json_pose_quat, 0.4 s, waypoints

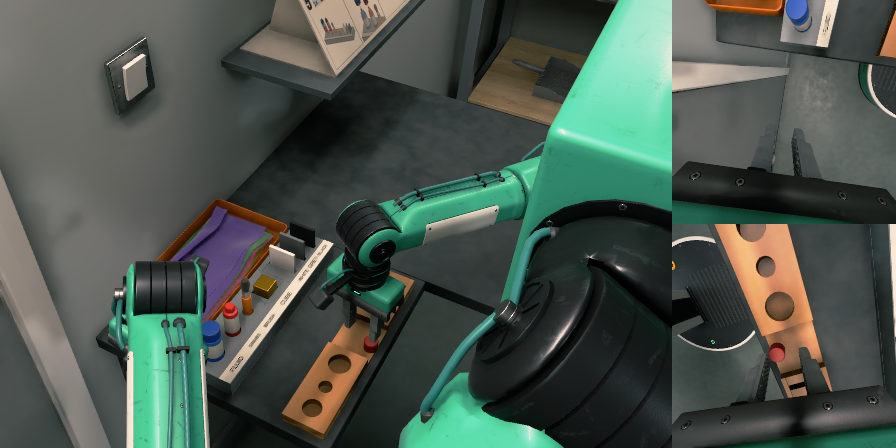R 377 -115 57, -1 -1 -100, 99 -14 -1, 36. L 534 177 175, 26 -1 -96, -96 1 -26, 20. Base. Camera 102 526 947, 33 -64 -69, -88 -47 2
{"right": {"position": [0.377, -0.115, 0.057], "rotation": [0.002, 0.753, 0.657, -0.006], "gripper": 0.036}, "left": {"position": [0.534, 0.177, 0.175], "rotation": [0.091, -0.695, 0.706, -0.097], "gripper": 0.020}, "base": [0.000, 0.000, 0.000]}

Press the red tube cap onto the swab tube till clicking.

{"right": {"position": [0.365, -0.123, 0.045], "rotation": [0.002, 0.761, 0.649, -0.006]}, "left": {"position": [0.535, 0.177, 0.175]}}
